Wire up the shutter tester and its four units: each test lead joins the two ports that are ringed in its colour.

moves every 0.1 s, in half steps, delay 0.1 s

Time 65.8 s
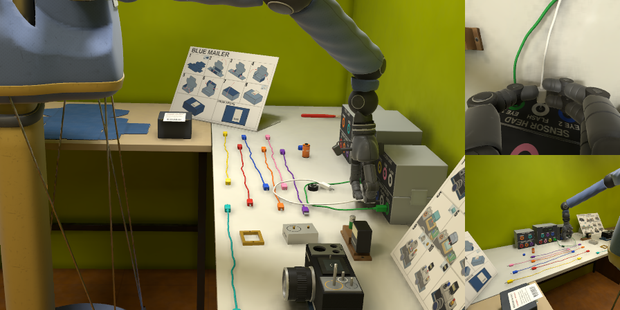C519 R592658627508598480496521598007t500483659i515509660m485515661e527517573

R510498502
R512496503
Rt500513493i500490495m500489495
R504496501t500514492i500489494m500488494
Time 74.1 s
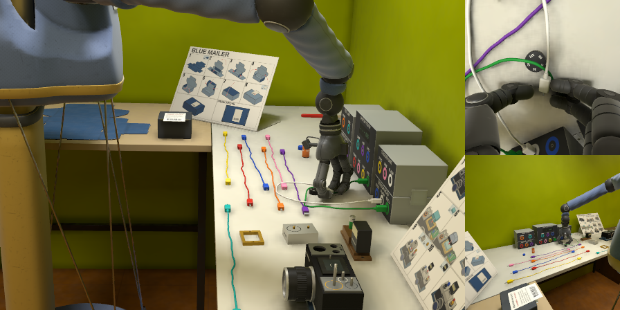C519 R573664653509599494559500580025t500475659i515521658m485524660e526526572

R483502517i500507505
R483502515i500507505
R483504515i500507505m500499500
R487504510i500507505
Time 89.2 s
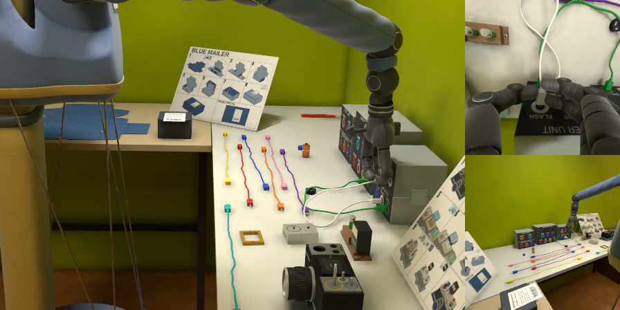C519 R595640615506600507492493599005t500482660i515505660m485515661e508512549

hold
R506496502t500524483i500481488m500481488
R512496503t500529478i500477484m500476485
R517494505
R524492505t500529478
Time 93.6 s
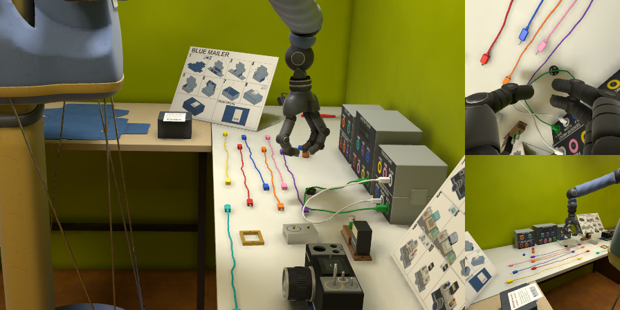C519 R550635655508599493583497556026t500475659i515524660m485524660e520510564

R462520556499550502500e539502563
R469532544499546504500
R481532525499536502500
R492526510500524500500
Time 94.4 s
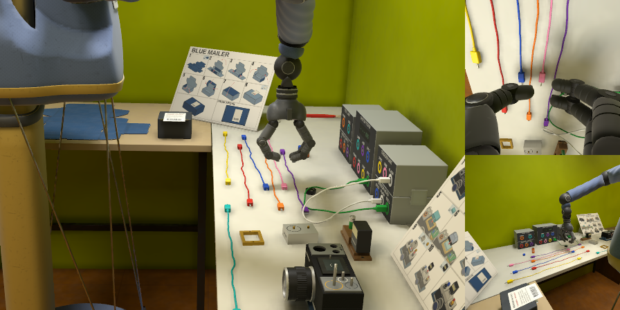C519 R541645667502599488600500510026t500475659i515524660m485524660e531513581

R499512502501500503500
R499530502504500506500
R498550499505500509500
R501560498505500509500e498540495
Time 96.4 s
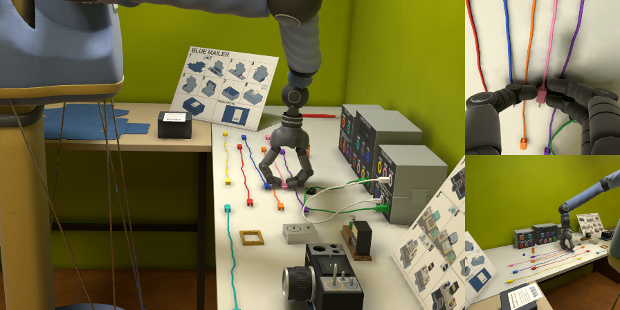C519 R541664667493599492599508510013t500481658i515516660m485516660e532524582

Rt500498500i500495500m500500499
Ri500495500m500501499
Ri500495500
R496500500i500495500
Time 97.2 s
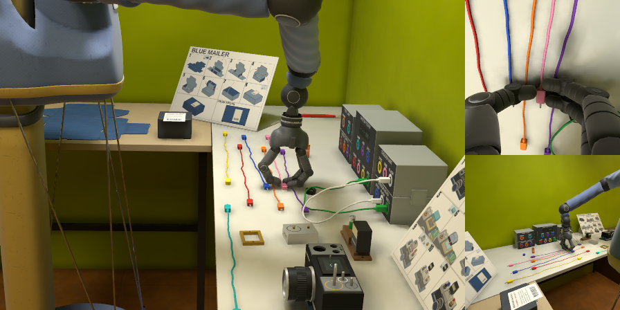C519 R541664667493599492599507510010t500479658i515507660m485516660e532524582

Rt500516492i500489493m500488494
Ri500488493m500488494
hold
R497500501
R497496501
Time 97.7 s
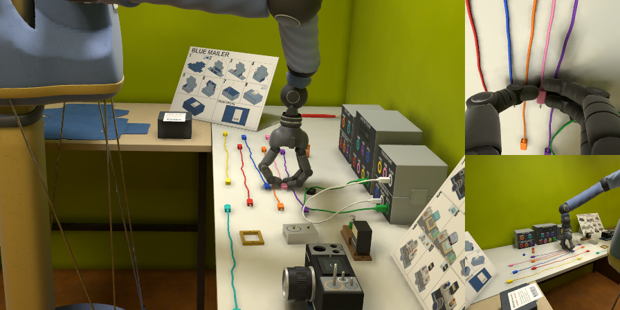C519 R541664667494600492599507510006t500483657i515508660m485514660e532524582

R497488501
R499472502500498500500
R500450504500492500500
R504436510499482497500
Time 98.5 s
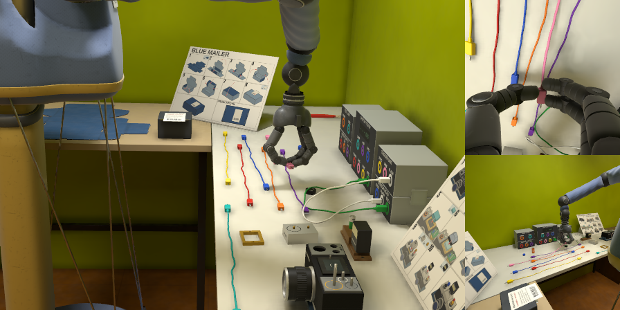C519 R545648671498600492594504534006t500483658i515508660m485515660e532513583

R539474542501450496500
R542484545501450496500
R545492548502448494500e514490534
R546498546504448495500e513492533
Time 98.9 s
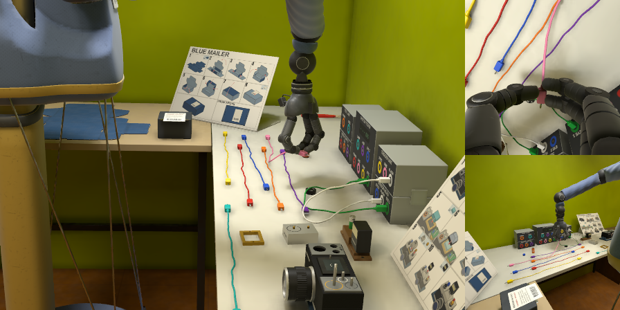C519 R554642680503600494574502568006t500483658i515508660m485515660e535509590

R547502543504450495500
R548510536503450497500
R546520529505448498500
R546530519505448498500e503516503
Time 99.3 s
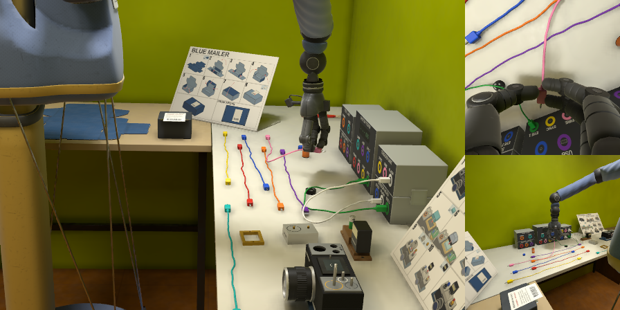C519 R564643689507600498546499589006t500483658i515508660m485515660e538508597

R546538510505450498500e503520503
R545542505505454498500e503522503
R546538503505462498500e504522510
R542530502503474499500
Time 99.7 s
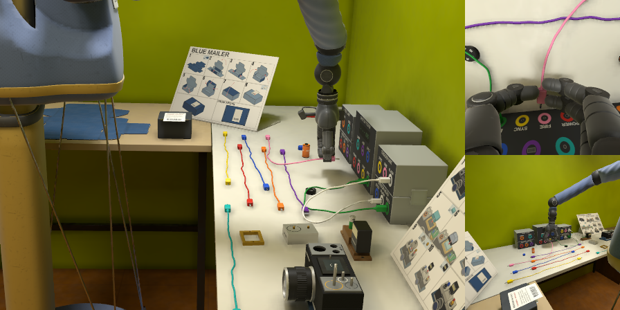C519 R575651692507600504509495599006t500483658i515508660m485515660e539511600

R536518502503488499500
R525508502
R510500502
R501496503
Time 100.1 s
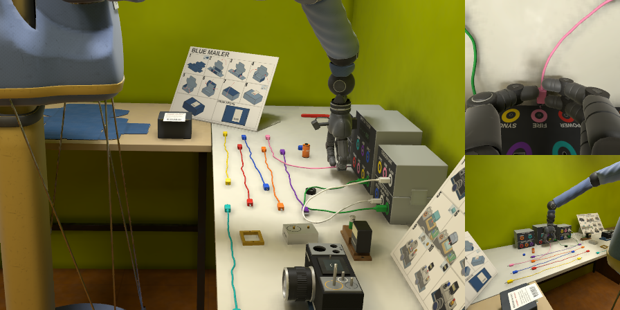C519 R584657693506600508493493599006t500483658i515508660m485515660e540514602

hold
hold
R506498500499498497500
R515498500499494497500
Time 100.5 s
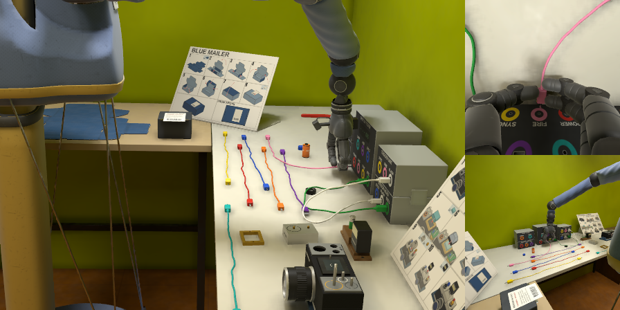C519 R585657693506599508493493599006t500483658i515508660m485515660e540514602

R515498500500496500500
R511500500
R508500501
R507500503
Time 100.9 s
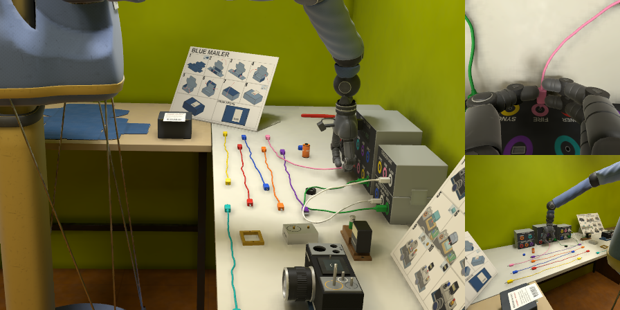C519 R589658693506599508491493599006t500483658i515508660m485515660e541515603

R510498502
R512496503
R508494501
hold
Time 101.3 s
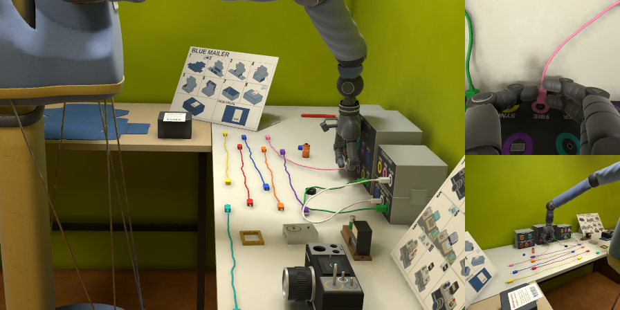C519 R591658693506600508491493599006t500483658i515508660m485515660e541515604

hold
R504496501
R506496502t500518490i500484491m500484492
R512496503t500525483i500478485m500478487
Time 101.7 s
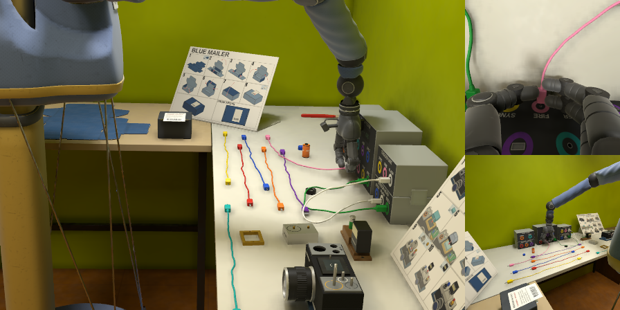C519 R591658693506600508491493599006t500483658i515508660m485515660e541515604

R518494503t500526482i500477484m500477486e504500512
R519494501t500527481i500476483m500476485e504498512
R523494503
R523494503
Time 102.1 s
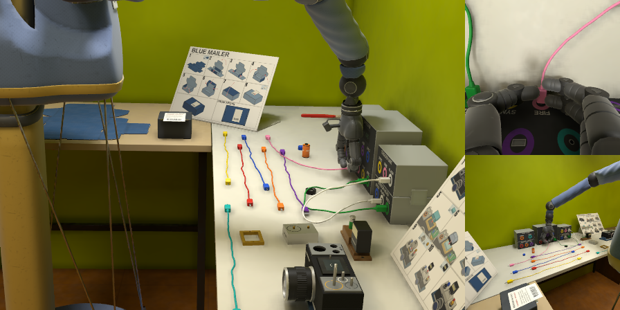C519 R592658693506600508491493599005t500484658i515508661m485515660e541515606

hold
R516496502
hold
R514496503
R506496502
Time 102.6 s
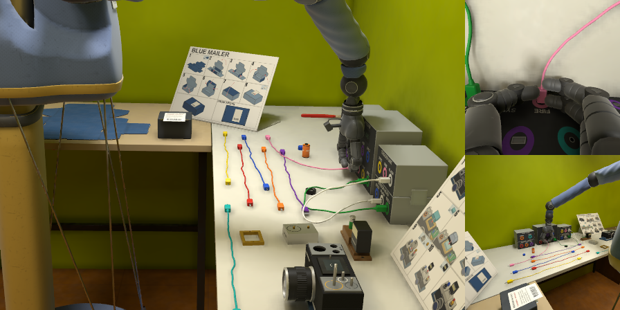C519 R593658693506600508491493599005t500484658i515508661m485515660e541515606

R497496501
R495496502
hold
hold
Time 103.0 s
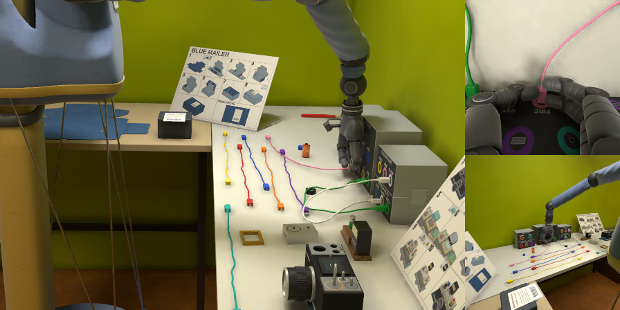C519 R593658693507599508491493599005t500484658i515508661m485515661e541515605

Rt500525483i500478485m500478487
Rt500513492i500492492m500489493
R497496501t500498498i500508497m500503498
Rt500492500i500514499m500508499
Rt500491502i500515500m500508500
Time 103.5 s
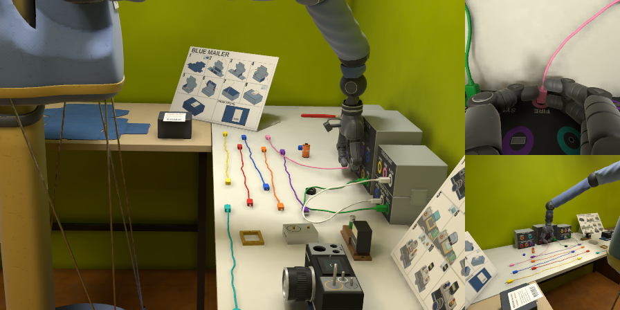C519 R593658693507599508491493599009t500483657i515512659m485517660e541515605

Rt500493501i500509501m500507500
Rt500498500i500503500m500502500
hold
Rt500501500
hold
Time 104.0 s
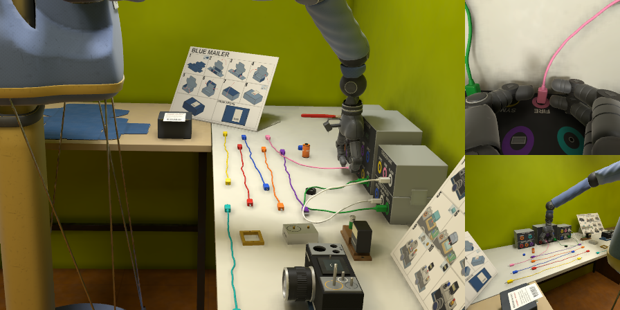C519 R593658693507599508491493599025t500475658i515523660m485523660e541515605

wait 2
R496480500t500499500m500501500
R487460499
R460444499e491466479
R426440496500502500500
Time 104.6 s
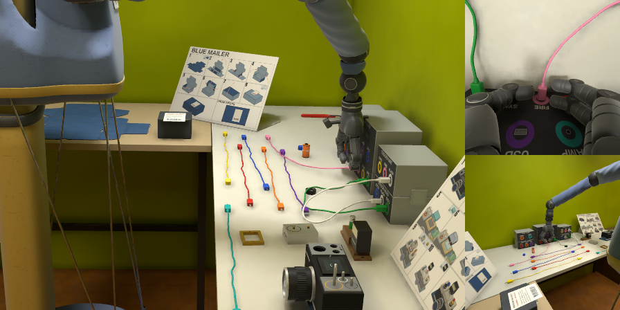C519 R592654693507599508491493599025t500475658i515523660m485523660e541513604

R401444488498514499500
R389456477497530501500e479486446
R398470470497544501500e481492456
R413486465497552501500e483500461
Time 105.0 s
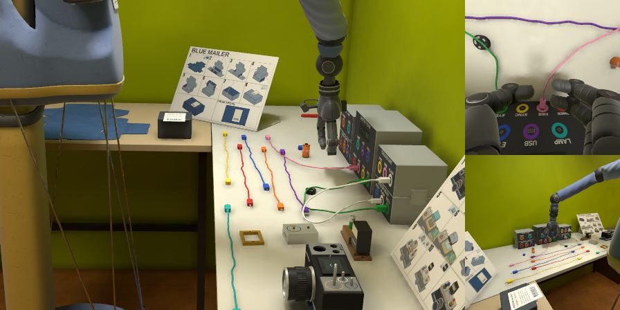C519 R573643689508599506502493600026t500475659i515523660m485524660e536506593

R425494461497556501500e484508464
R431492462497556501500e487506473
R431494462495556502500
R431494463495556502500
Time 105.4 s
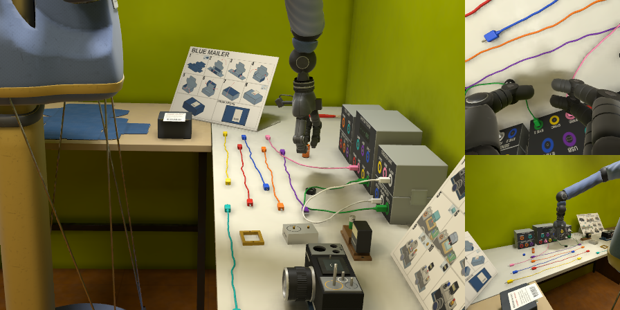C519 R557641682511599502537494593026t500475659i515523660m485524660e533505585

R431492463497556501500
R431492462497554501500e489502480
R433494462497554503500e491500486
R437498464497556503500e489506478
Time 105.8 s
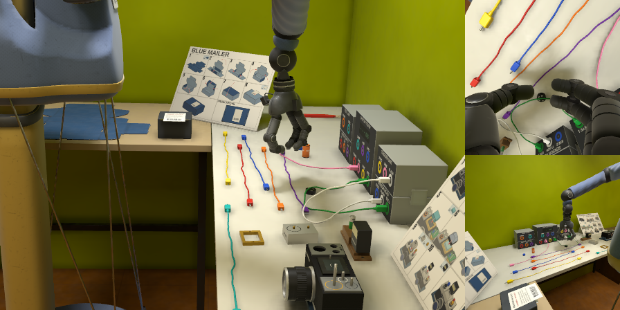C519 R541639672509599495576496565026t500475659i515523660m485524660e530506580

R445508469497554503500e493518486
R458518477497552503500e497520492
R475524488497542503500
R489524496499528504500
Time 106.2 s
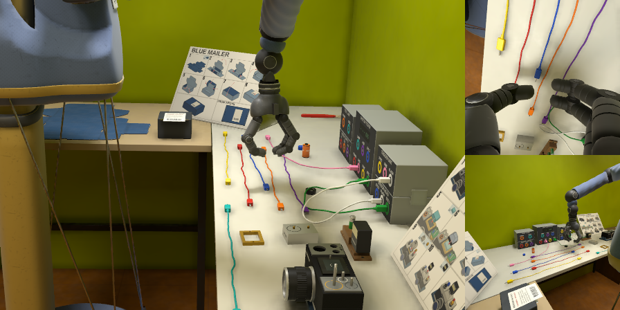C519 R529641665505599490596498529026t500475659i515523660m485524660e529508577

R496514500499514502500
hold
hold
R497512503
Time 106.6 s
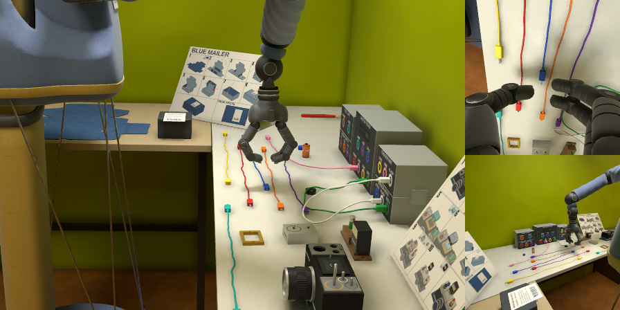C519 R528645664502599489599500516026t500475659i515523660m485524660e529511578

R498530506
R497548507
R499560508e510540513
R498562506e506538511
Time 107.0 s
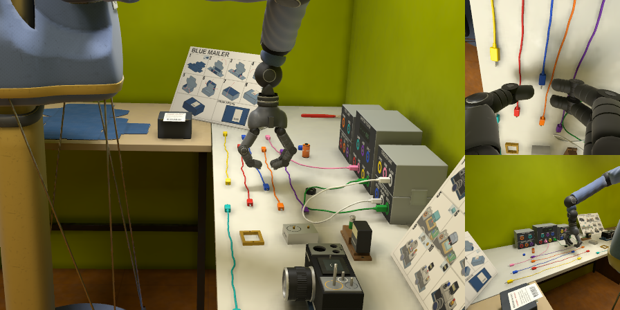C519 R528650664502599489599500516026t500475659i515523660m485524660e531516580

R497552503e507536505
R497538503
R499524504
R499510502
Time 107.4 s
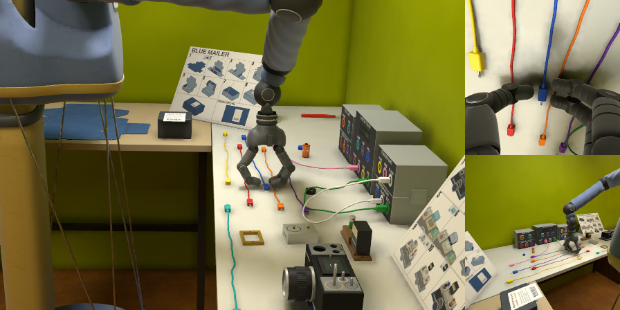C519 R527664665501599488599500516026t500475659i515523660m485524660e532523583

Ri500502502
Ri500503503m500500501
Ri500503504
Rt500504500i500500504m500497501
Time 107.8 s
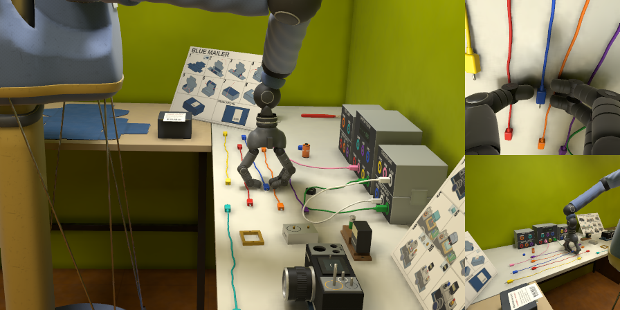C519 R528665665503599490599499516025t500475659i515521657m485524659e532524582

R497502501t500505500i500498503m500496501
R497500501t500505500i500498502m500495500
Rt500504500i500497502m500495500
Rt500503500i500497502m500495500
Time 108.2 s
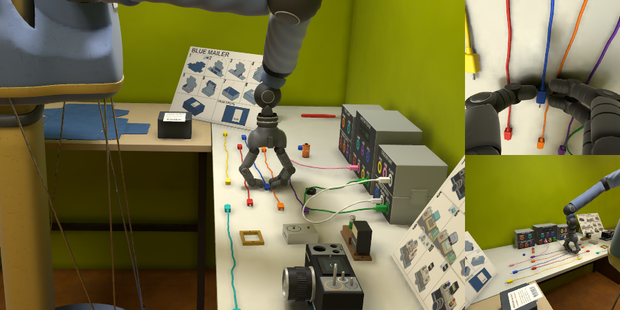C519 R528664665503599490599499516018t500479658i515519658m485520660e532524582

Rt500503500i500502502m500495500
Rt500503500m500495500
Rt500502498i500498500m500497498
Rt500507495i500493498m500493496
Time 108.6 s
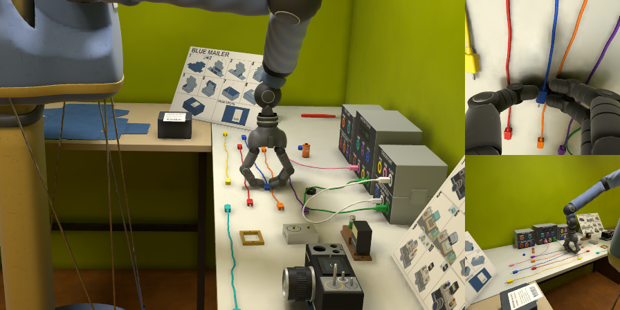C519 R528664665503599490599499516012t500483659i515519659m485516661e532523582

Rt500512492i500488496m500489493
Rt500513493i500489496m500488494
hold
Rt500513493i500492498m500487494
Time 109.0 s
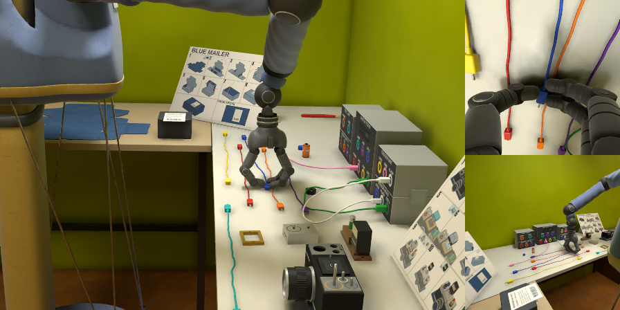C519 R528664665502599489599499516008t500484658i515514657m485516660e532524582

Ri500492497
Rt500513492m500486493
Ri500491497
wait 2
R496492500498494499500
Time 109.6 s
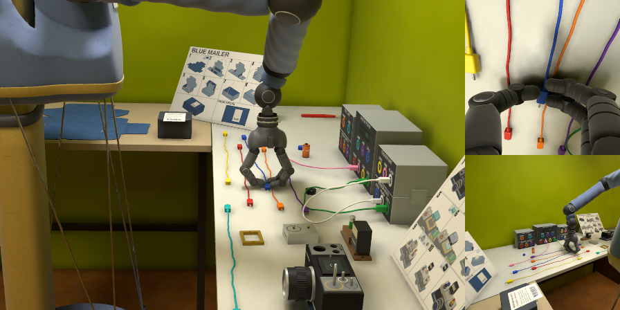C519 R528664665502599489599499516007t500485658i515513658m485516660e532524582

R494480498497486501500
R499460493499476502500
R504440480499466502500e483458467
R510438452499458504500e467452443
